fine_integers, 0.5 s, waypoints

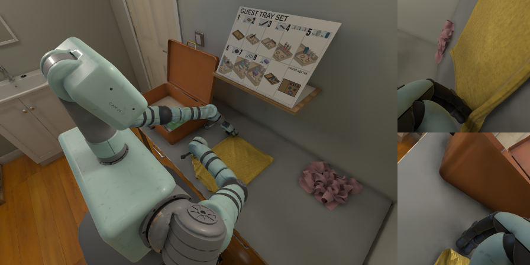R 354 194 14, 0 0 -100, 47 88 0, 30, tips 12 18 105, 18 60 105, 3 60 105. L 612 148 15, 34 -5 -94, -21 97 -12, 26, tips 11 -20 105, 18 -58 105, 3 -59 105. Base. Camera 5 -332 836, 42 55 -72, 75 -66 -7
35368,19389,1439,-7591,-30458,-33,3017,1246,1757,10451,1774,6025,10528,340,6043,10525,61153,14787,1476,-3257,27786,-1248,2568,1121,-2008,10456,1761,-5817,10521,346,-5856,10520,0,0,0

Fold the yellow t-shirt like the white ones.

35419,19355,1036,-7720,-30440,30,2858,1275,1922,10453,1771,6030,10526,344,6028,10521,61188,14710,1238,-3263,27819,-1287,2542,1649,-2106,10504,1741,-5934,10503,347,-5836,10513,-14,6,-1
